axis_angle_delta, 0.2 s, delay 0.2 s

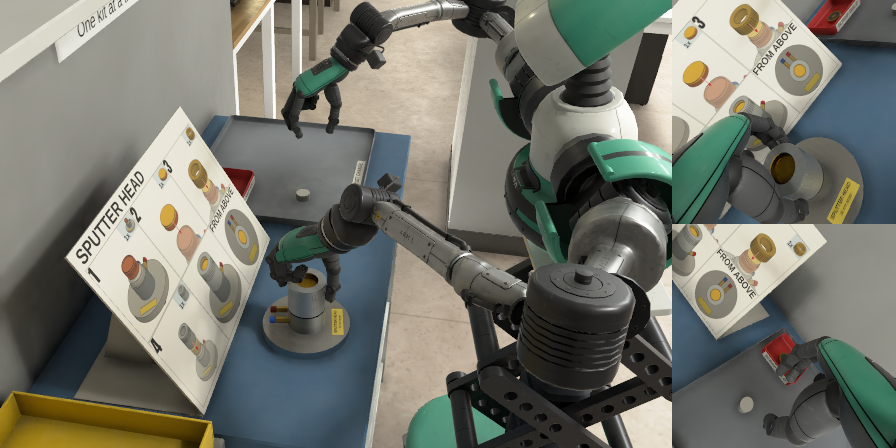R 469 -229 1020, 1 0 -100, 96 26 1, 46, tips 15 17 125, 24 77 125, 7 77 125, -10 41 66, -21 39 60. L 460 142 944, 0 -1 -100, -88 47 0, 65, tips 15 -7 124, 24 -87 125, 6 -87 125, -10 -40 66, -21 -39 60. Base. Camera 417 956 1643, 0 -81 -58, -100 -3 3

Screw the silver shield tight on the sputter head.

right position: 0.0 0.0 0.0; gripper: 4.6; thumb: 0.0 0.0 0.0; middle: 0.0 0.0 0.0; little: 0.0 0.0 0.0
left position: 0.1 0.0 0.1; rotation: 0.00 0.00 1.00 47.9; gripper: 6.5; thumb: 0.0 0.0 0.0; index: 0.0 0.0 0.0; middle: 0.0 0.0 0.0; ring: 0.0 0.0 0.0; little: 0.1 0.1 0.0
base: 0.0 0.0 0.0
